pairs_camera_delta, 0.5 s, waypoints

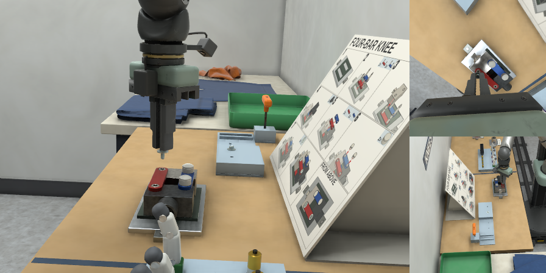R -66 7 707, -3 97 25, 72 20 -66, 8. Camera 282, 4 -97 -25

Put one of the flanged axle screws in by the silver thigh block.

position x=-1 y=+0 z=-2 rotation rx=+0.1 ry=-0.6 rz=-0.1 grip=-8
